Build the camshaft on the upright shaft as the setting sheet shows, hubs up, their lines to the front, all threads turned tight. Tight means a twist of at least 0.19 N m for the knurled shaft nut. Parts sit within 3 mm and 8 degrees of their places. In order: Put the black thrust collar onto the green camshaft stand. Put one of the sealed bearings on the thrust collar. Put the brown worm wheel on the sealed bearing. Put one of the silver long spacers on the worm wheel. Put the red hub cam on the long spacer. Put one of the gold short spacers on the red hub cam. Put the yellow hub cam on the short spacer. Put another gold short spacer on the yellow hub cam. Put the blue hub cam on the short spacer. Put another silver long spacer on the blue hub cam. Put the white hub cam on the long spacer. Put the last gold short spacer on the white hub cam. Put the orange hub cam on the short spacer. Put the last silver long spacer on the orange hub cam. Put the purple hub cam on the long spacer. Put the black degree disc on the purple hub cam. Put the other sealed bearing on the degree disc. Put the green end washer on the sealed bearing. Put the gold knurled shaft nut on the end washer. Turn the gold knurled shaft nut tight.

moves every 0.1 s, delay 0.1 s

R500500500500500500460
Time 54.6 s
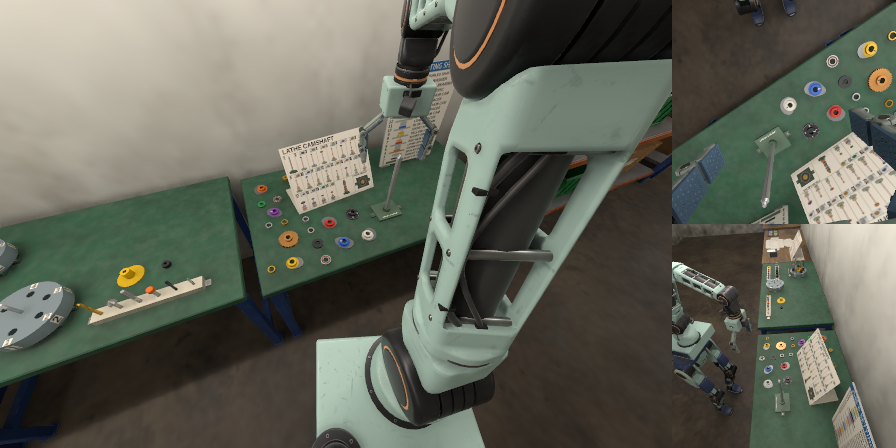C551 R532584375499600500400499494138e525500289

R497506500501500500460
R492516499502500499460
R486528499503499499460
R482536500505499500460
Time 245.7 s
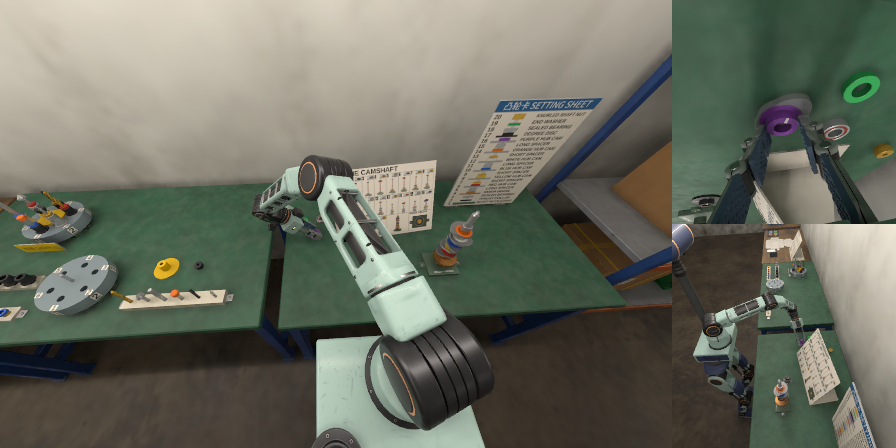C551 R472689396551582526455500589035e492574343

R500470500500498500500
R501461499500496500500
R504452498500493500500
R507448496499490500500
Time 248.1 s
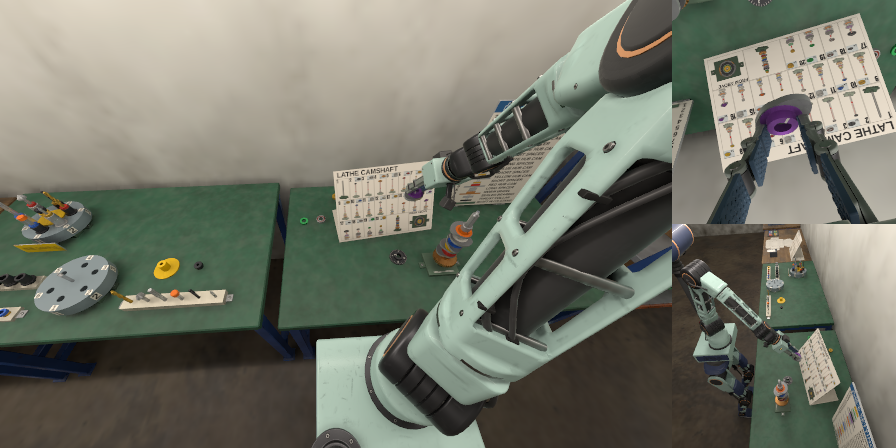C551 R567610381485582555404500473035e545499281

R542471483500485500500
R541474479500485500500e517503494
R541480474500486500500
R541486470500488500500
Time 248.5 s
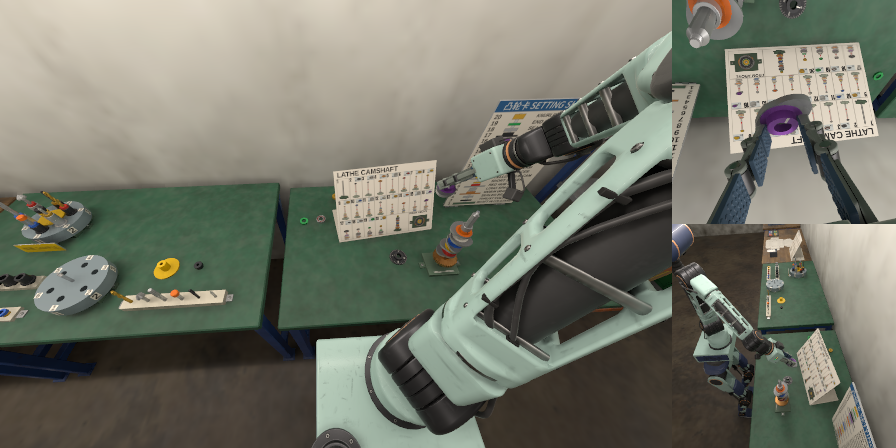C551 R586600371473583550412500453035e552500278

R535494473501490501500
R530501478501492501500
R523506486500494500500
R516506492500496500500
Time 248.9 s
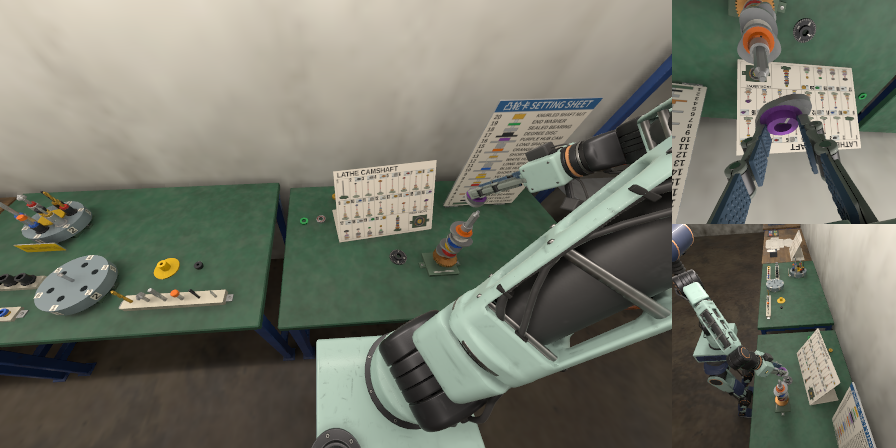C551 R597601362467582547418500443035e560503279

R507503497
hold
hold
hold
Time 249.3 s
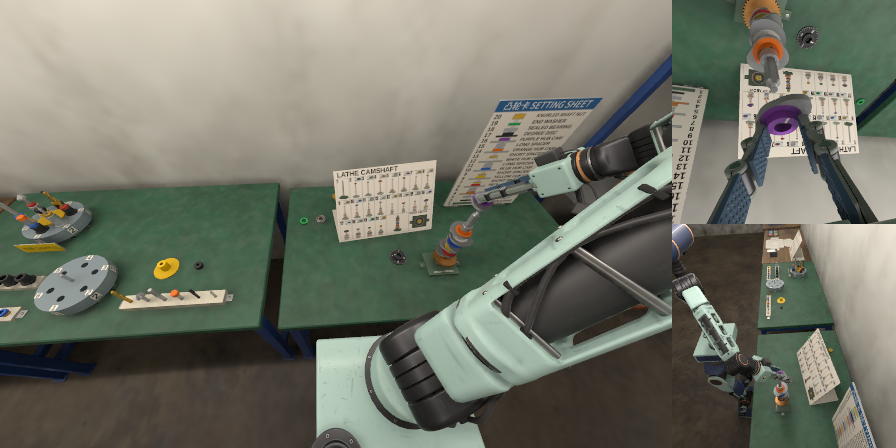C551 R599601362467582547418500442035e562504279

hold
R504509497501496501500
R507518494502493502500
R506522496
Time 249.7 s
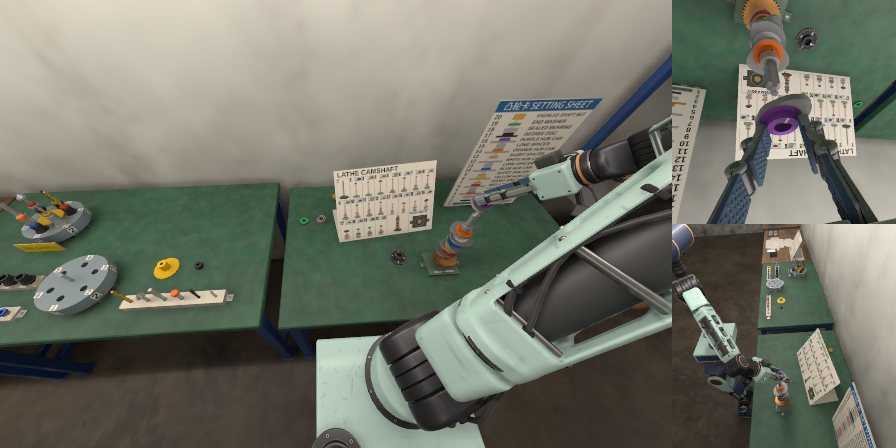C551 R601606360462580546422500437035e566506280

R502520498500498500500
R499515500
R500512500
R500509500
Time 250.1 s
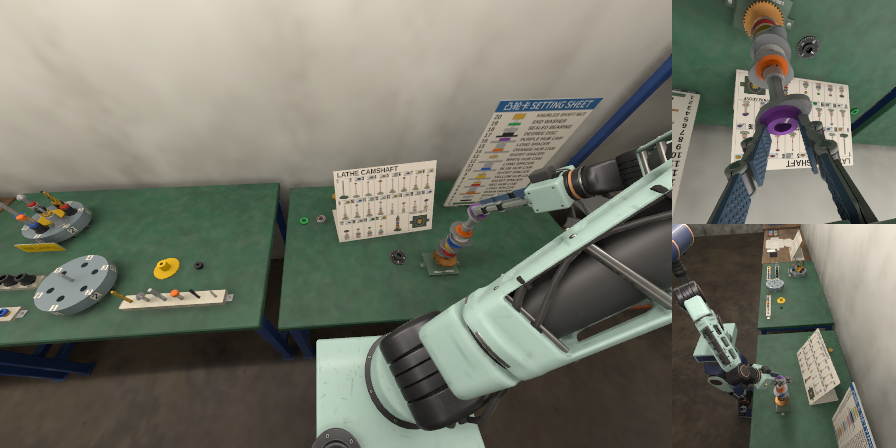C551 R601613360462581545423499437035e570508282

R500507499
R499506500
R500506500
hold
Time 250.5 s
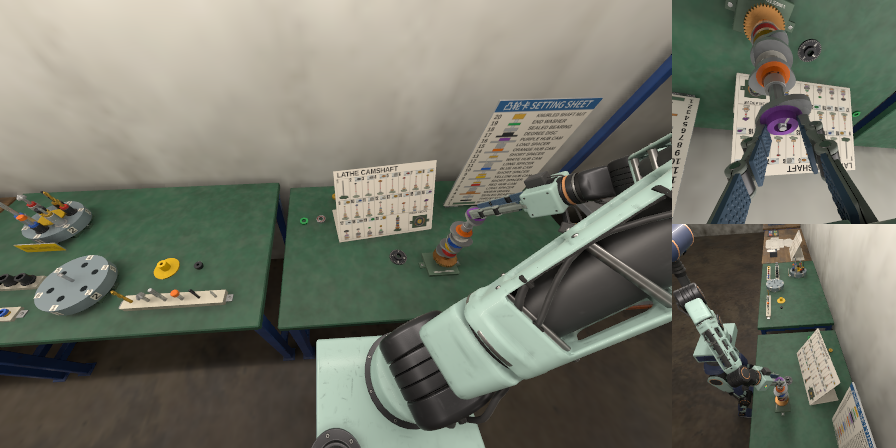C551 R601616360462581545423500437035e572509282

hold
hold
R500505500
R500511500
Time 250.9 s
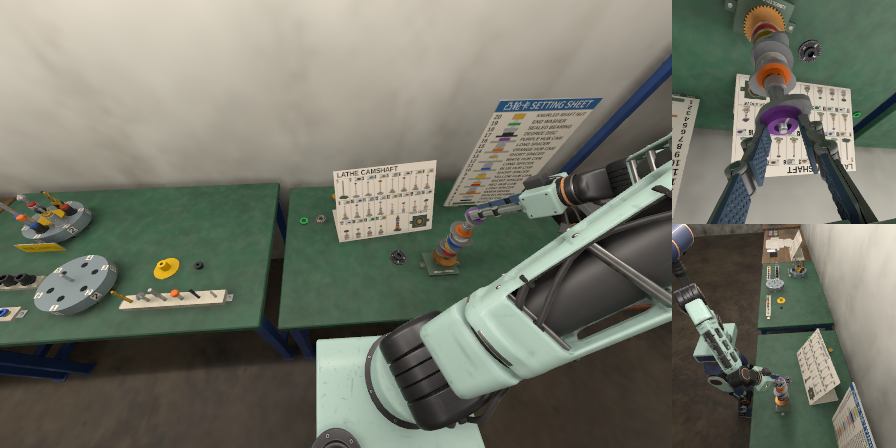C551 R601618360463581545423500437035e572509283

R500514501
R500514500501500500500
R500514500
R500513500
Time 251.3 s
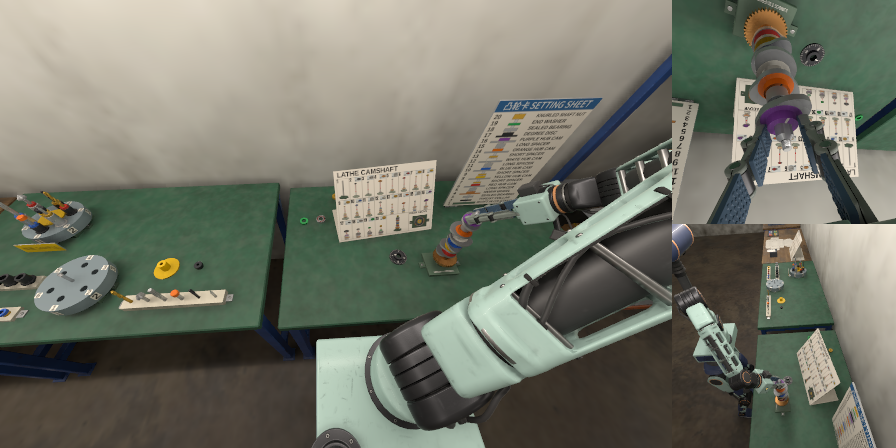C551 R601623360462580546423500437035e575512284

R500509501
R500505501
R500503501
R500502501500500500521
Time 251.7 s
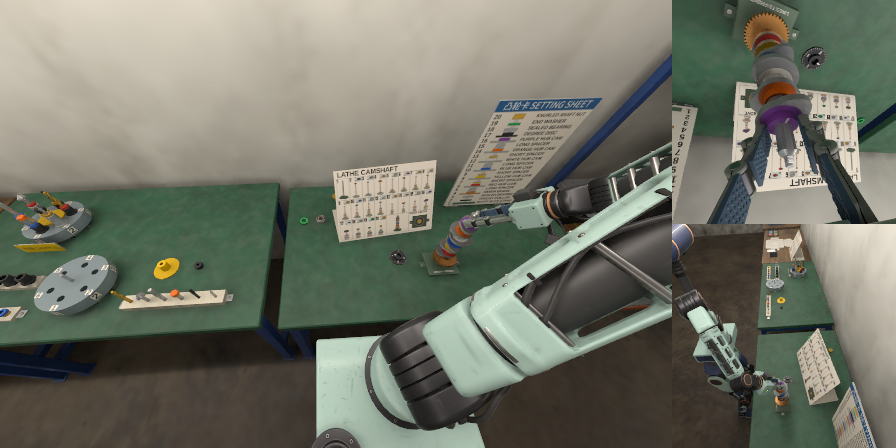C551 R601626360462581546423500437035e577513284

hold
hold
hold
hold
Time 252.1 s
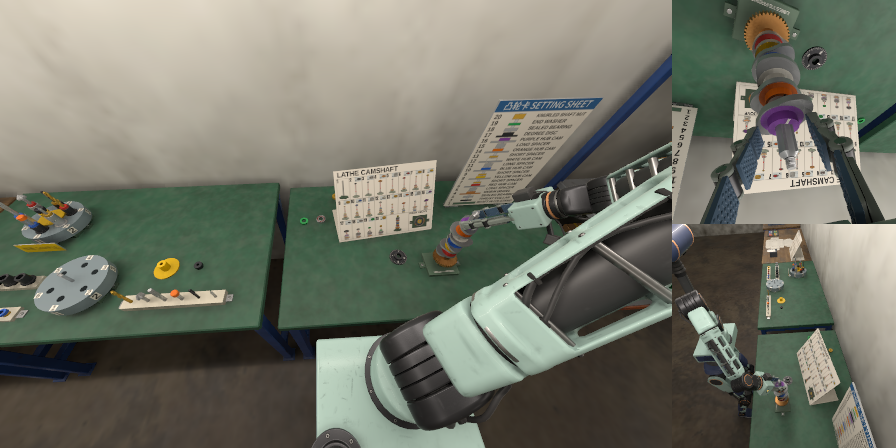C551 R601626360462581546423500437056e577513284

hold
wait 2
R504491494
R508480489
R511469488500501500500
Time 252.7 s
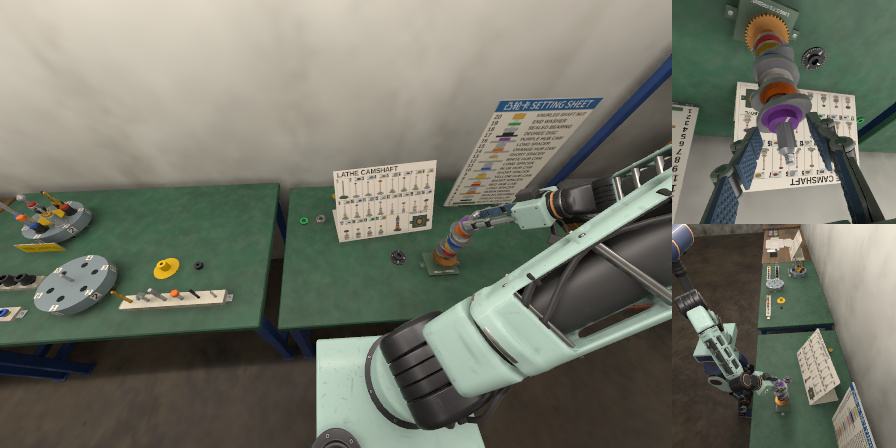C551 R603622358463581546423500437056e575511283

R510462493500503500500
R502459510499508500500
R492460527499512500500
R484468539499515499500
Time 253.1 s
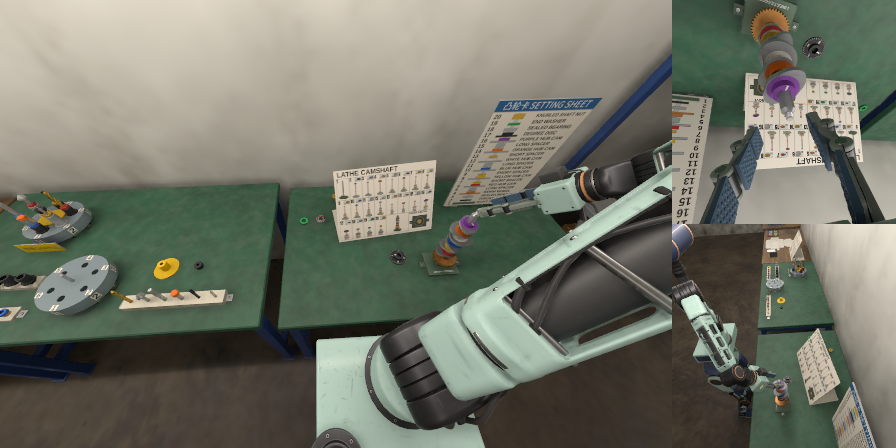C551 R603605362468581549416500446056e566506280

R481477543499517499500
R477489544499518499500
R474501542499518499500
R472514536499519500500
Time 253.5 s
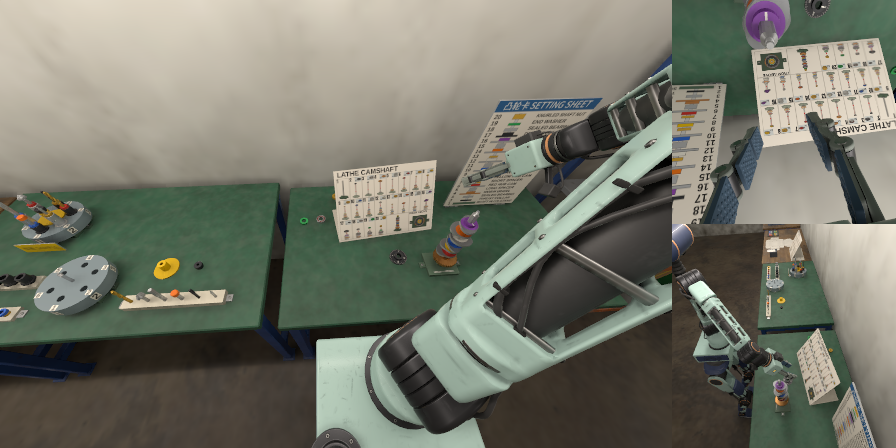C551 R592600382485583554404500473056e555502283

R471523528499519500500
R472531519499519499500
R474535512499519499500
R475538505500519500500
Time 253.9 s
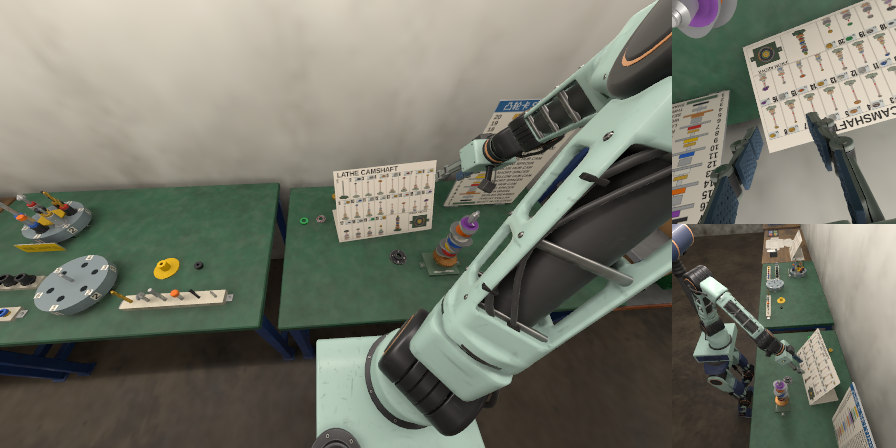C551 R580614390500584555400500501056e550502288

R477539500500519500500
R478540495500519500500
R478540492500519500500
R480540489500519500500
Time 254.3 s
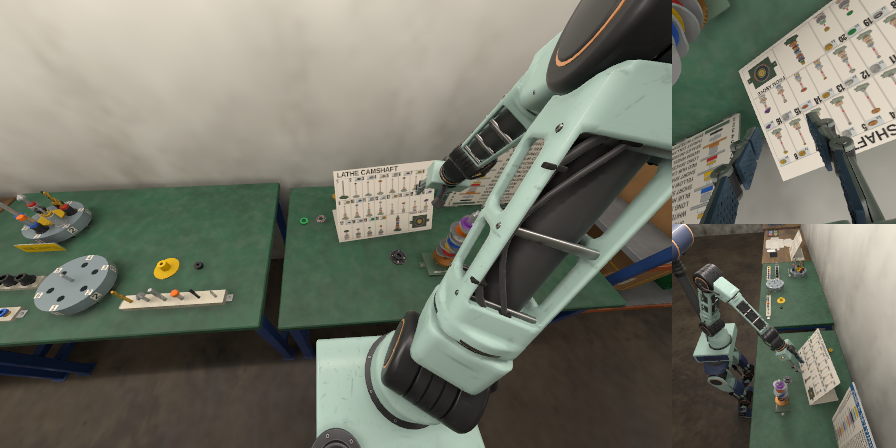C551 R571631387516584552405499530056e544504296

R480541487500519500500
R481540485501519499500
R481541482501519499500
R481543479500519499500
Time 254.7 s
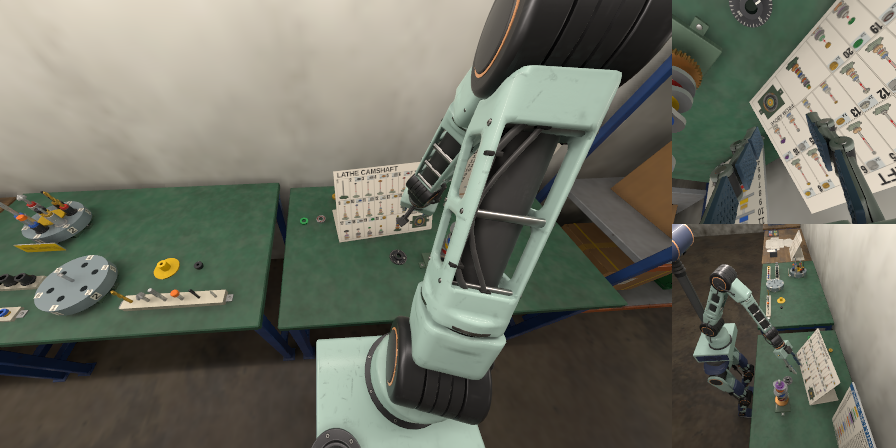C551 R563649380531583547417500556056e537510310

R482545478500518499500
R482545477501517499500
R483544475501517500500
R485540477500514500500
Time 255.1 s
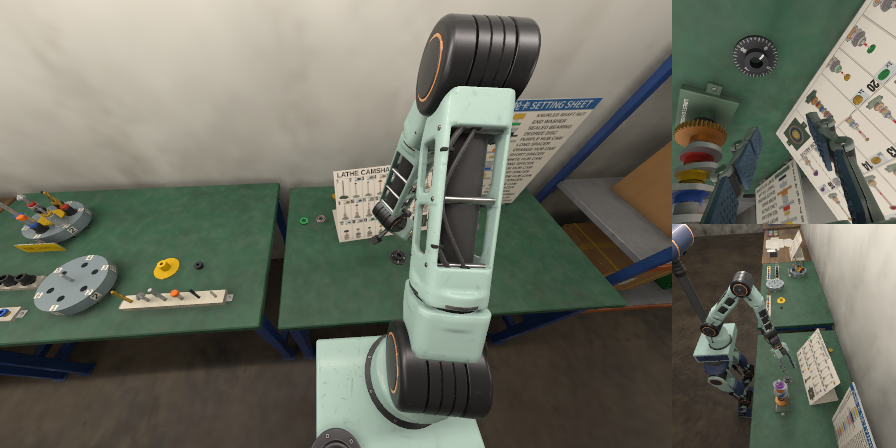C551 R556668370543582538434500575056e532523326

R489534481500510500500
R494525487500507500500
R497517492500505500500
R499509497
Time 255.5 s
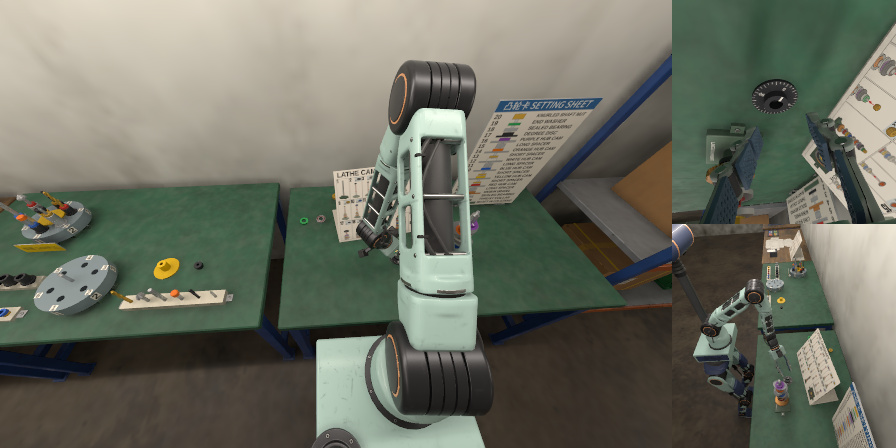C551 R553678365547582534442500581056e528533335

hold
R500500500
hold
R500501500
R504506501
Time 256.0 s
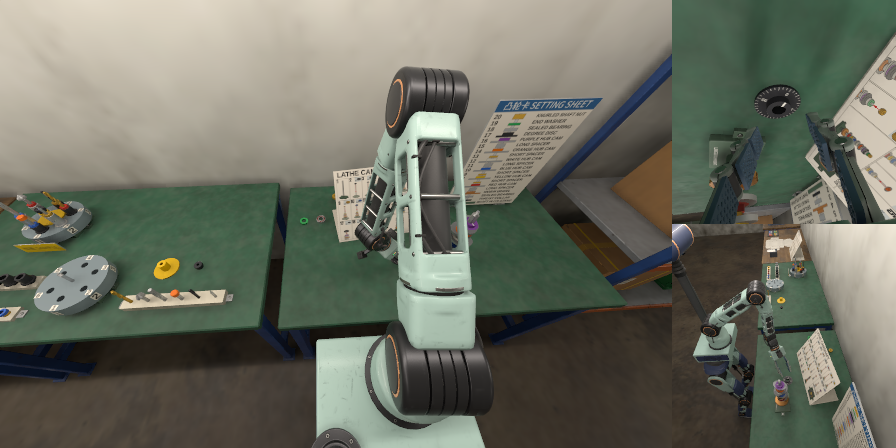C551 R553678365547582534442500581056e528534336

R508512503
R511519505
R512523506
R511521506e514520511
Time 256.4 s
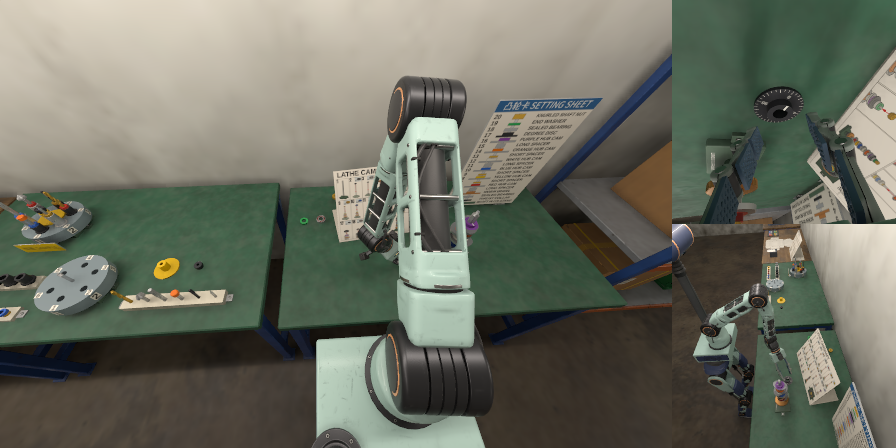C551 R557686367547582533442500581056e531541340

R508515505e511515508
R504508502500500501500
R501505501
R501502501
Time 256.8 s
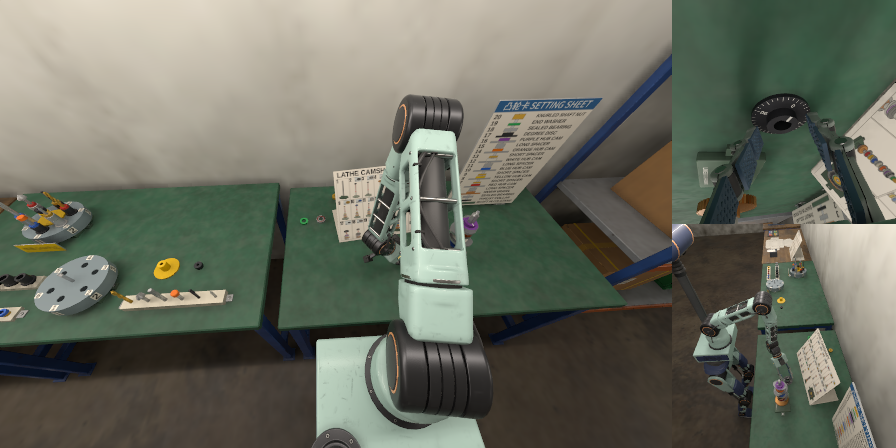C551 R560691368546582533442500581056e535546343

hold
R500500500
R500500499500500500460
R500500500500500500460
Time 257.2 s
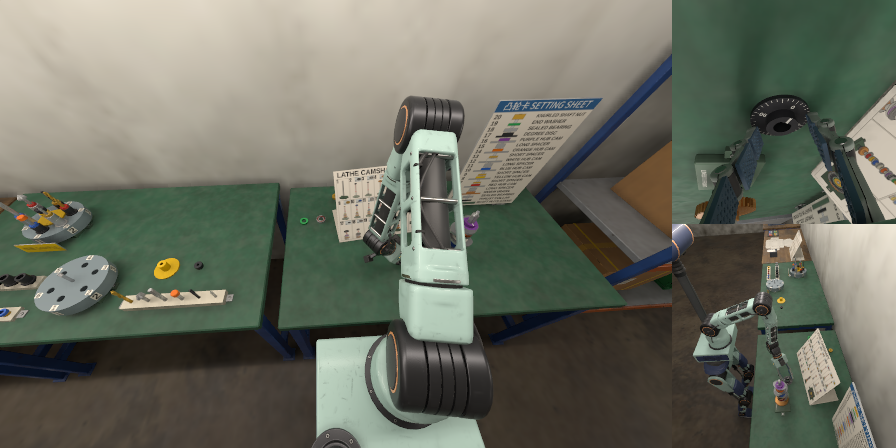C551 R560691368546582533442500581056e535546343

R500501500500500500460
R500501500500500500460
R500500500500500500462
hold
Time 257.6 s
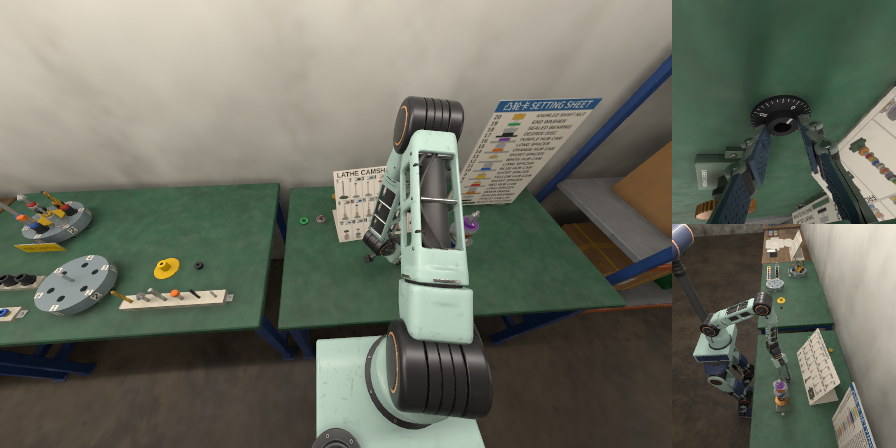C551 R560691368547582533442500581035e535546343

hold
hold
R500492500
R499483501500499500500
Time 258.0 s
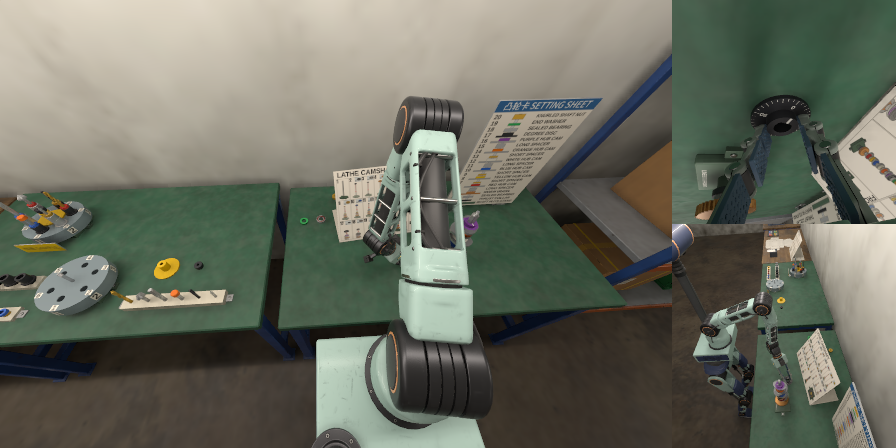C551 R560689368546582533442500581035e535545342

R498472505500497500500
R497464511500494500500
R495458517499489500500
R493455522499485501500
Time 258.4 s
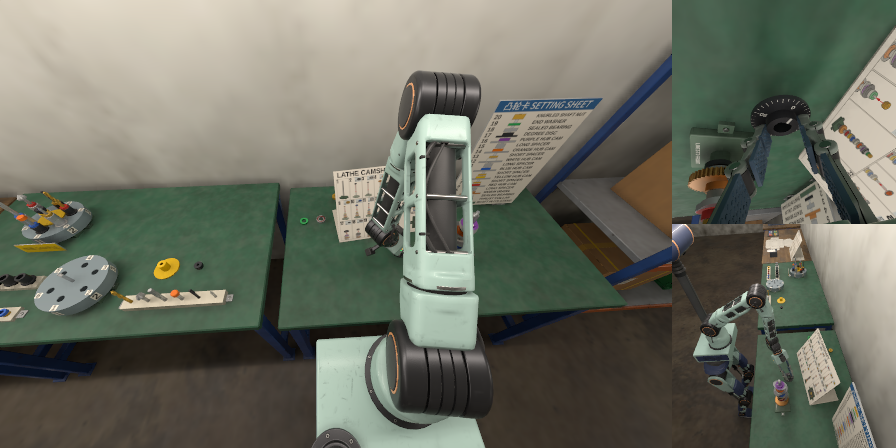C551 R558673374541583538432500573035e533531333

R492455522499483501500
R494457519498482501500
R494459516498481501500
R495460514498482501500
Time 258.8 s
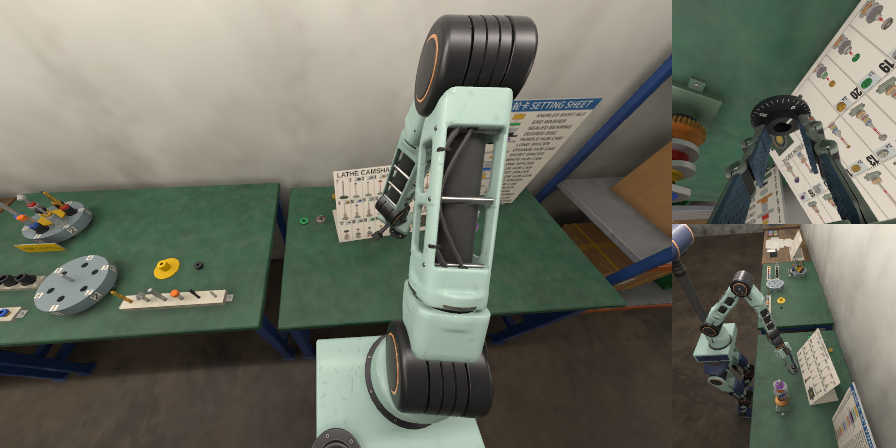C551 R555657381529585544416500555035e533516318

R497461510498482501500
R497462508498482501500
R499462505499482501500
R500463502499482500500
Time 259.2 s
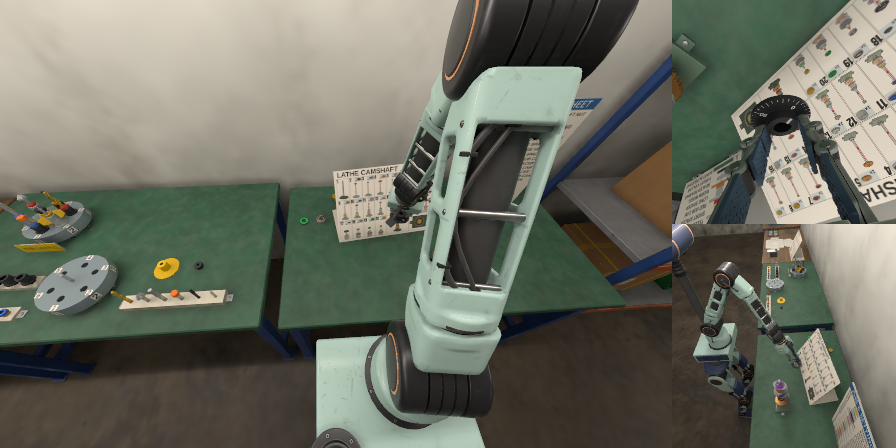C551 R554638384513586548404500527035e533506304

R503463498499482500500
R504464495500482500500
R507465492500482500500e511490467
R509466490500482500500e505492471
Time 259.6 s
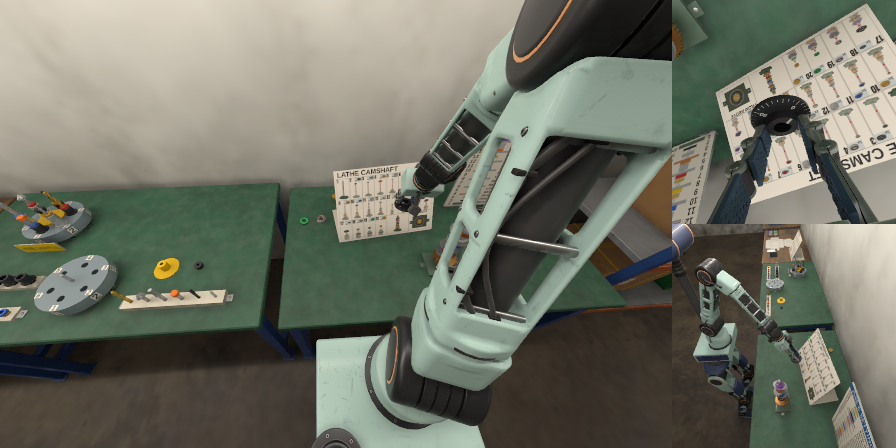C551 R556623382500587550400500499035e538500289

R511468489501481500500
R515470486501482500500
R518472485501482501500
R520474483502482501500
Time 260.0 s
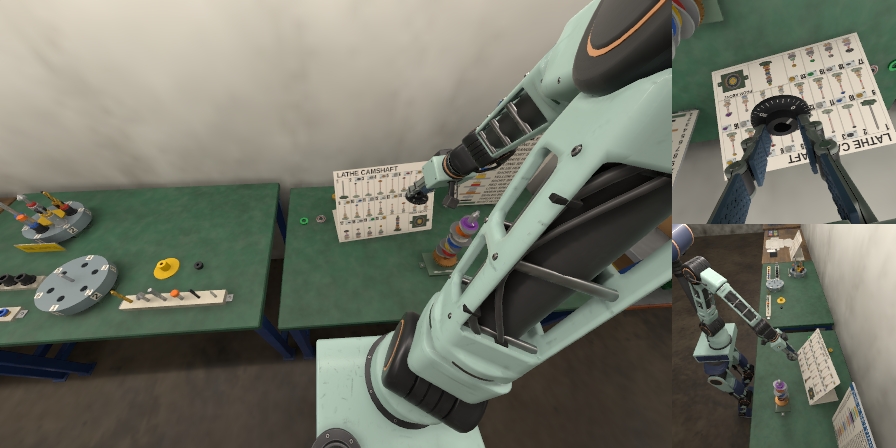C551 R562611376487586549403500475035e539498279

R524477483502482501500
R528479482502482501500
R532483483502482502500
R536486483502482502500
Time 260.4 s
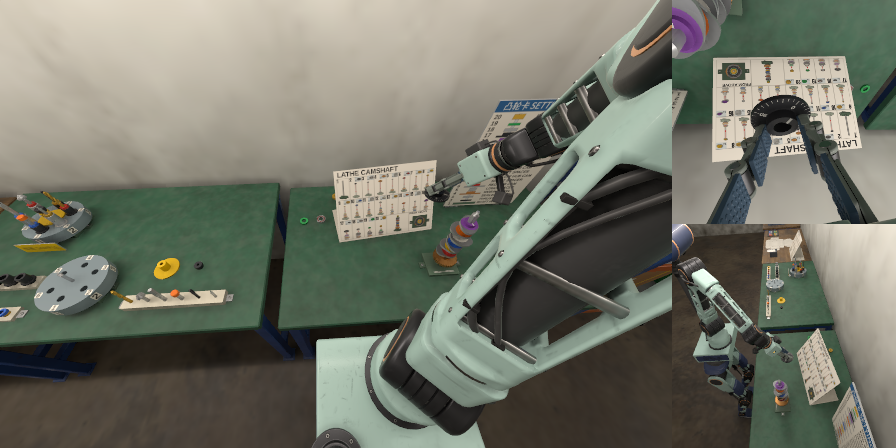C551 R573602369472584547414500449035e544499279

R541491484502482502500
R544496485502482501500
R542502488501485501500
R535506491501488501500
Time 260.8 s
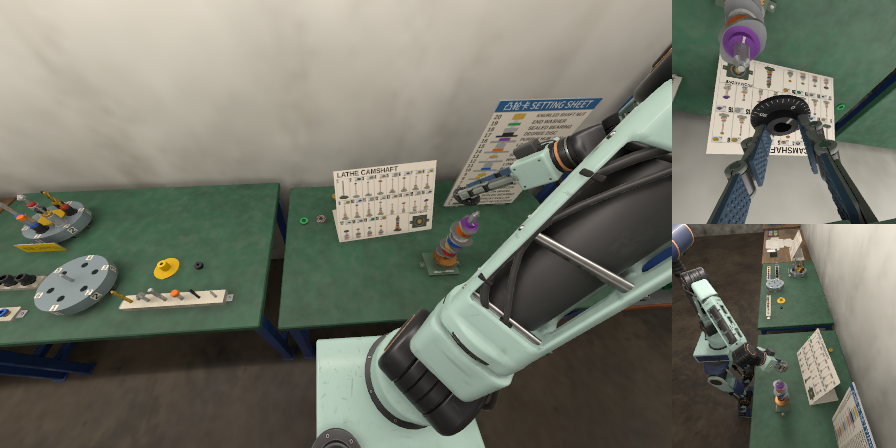C551 R593600362458582539432500427035e557504286

R526507494500492500500
R517506496500495500500
R508503498
hold
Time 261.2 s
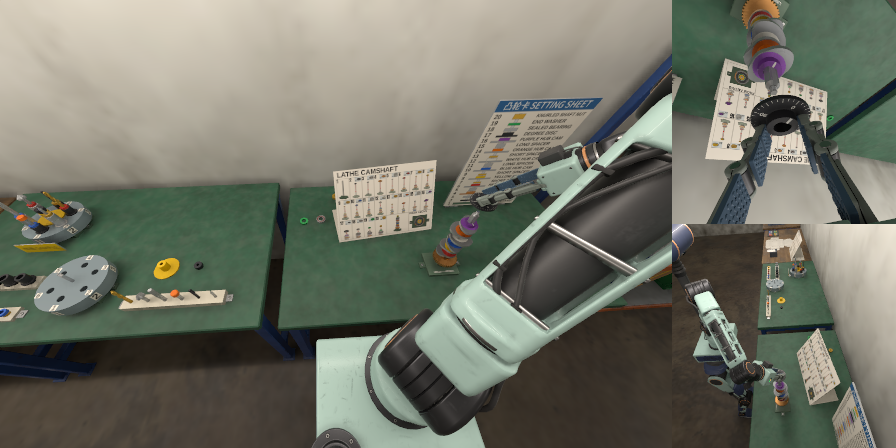C551 R599602361455582536437499422035e565508290

hold
hold
R501509500
R502518500
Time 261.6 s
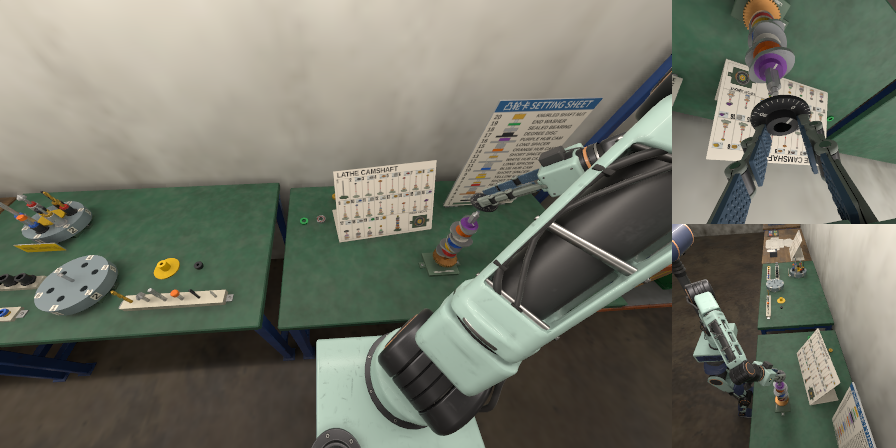C551 R600603361456582536437500423035e566509291

R501522500
R501521499
R500516499
R500512500
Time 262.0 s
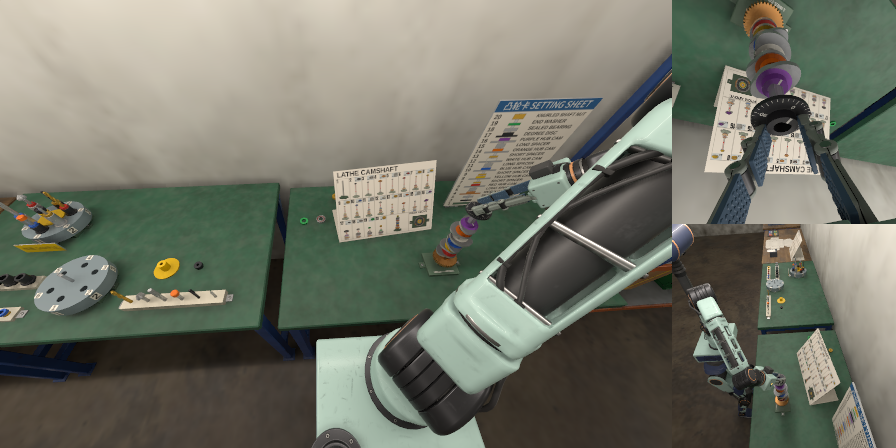C551 R600612361455582536437500423035e569511292

R500509500
R500507500
R500507500
R500506500
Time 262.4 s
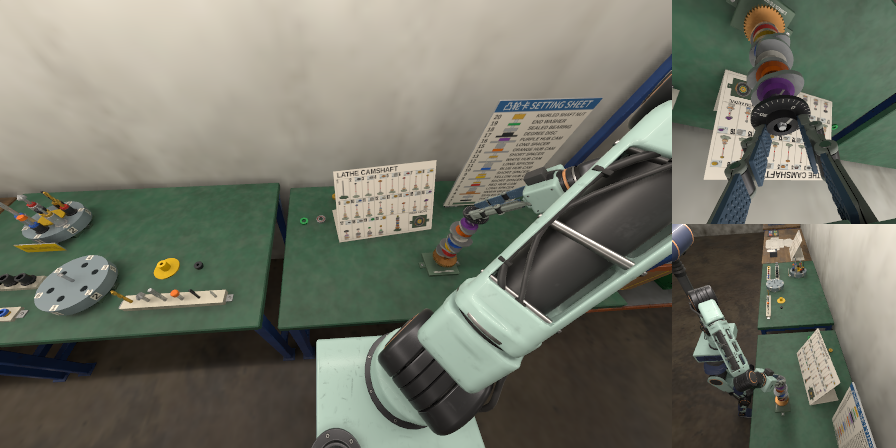C551 R600616361456582536437500423035e570512293

R499503500
hold
hold
R500504500
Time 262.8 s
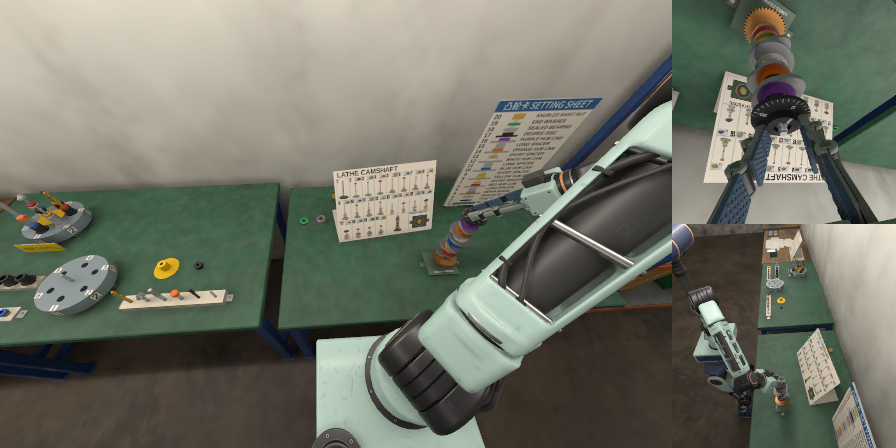C551 R600617361456582536436500423035e570512294

R500508500
R500510500
R500509500
R500507500
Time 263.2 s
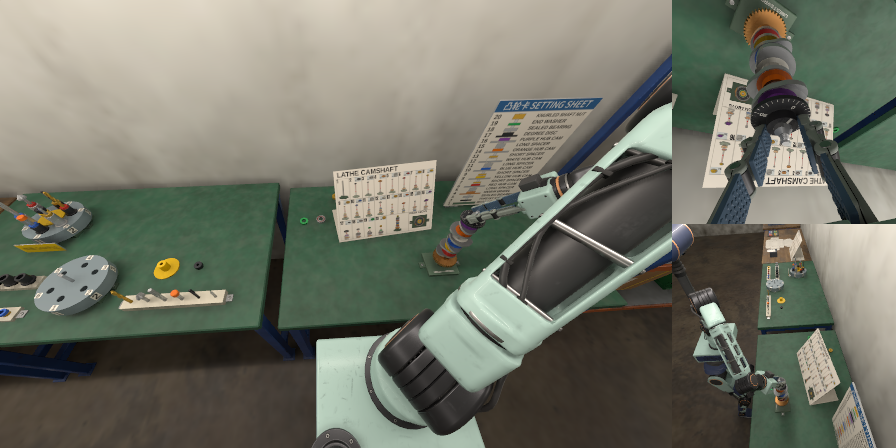C551 R600621361455582536437500423035e572514295

R500505500
R500503500
R500502500500500500521
hold
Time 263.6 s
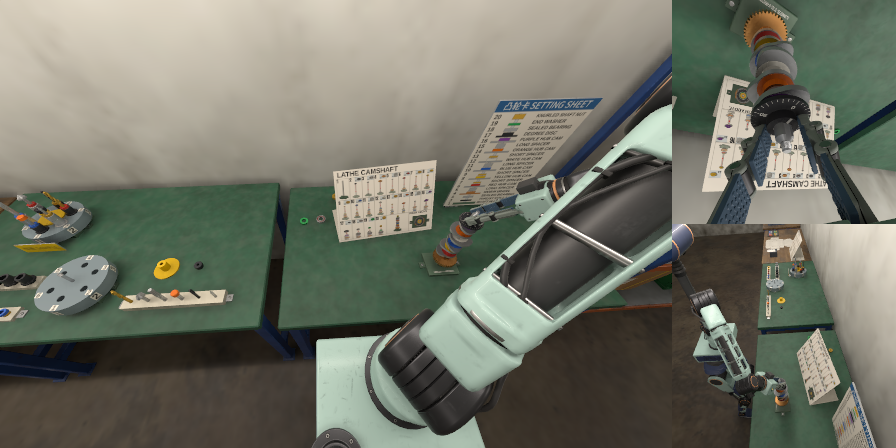C551 R600622361455582536437500423040e573514295

hold
hold
hold
hold
R505491496500500500506
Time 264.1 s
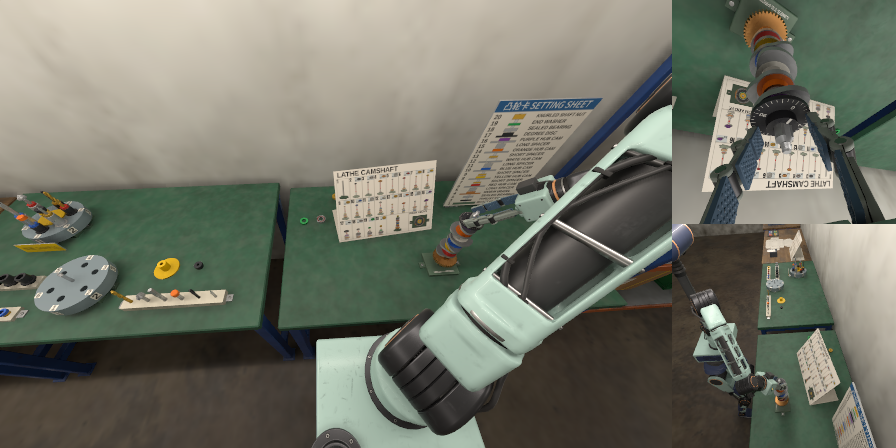C551 R600622361455582536437500423056e573514295

R510481491
R513469487
R510464487
R489467495
